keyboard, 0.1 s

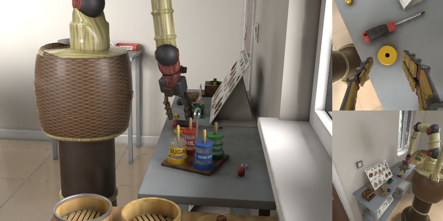R 55 530 1683, 18 93 32, 87 0 -49, 68. Camera 603, 0 29 96, 100 -1 0

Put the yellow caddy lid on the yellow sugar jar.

> d2 f12 w5
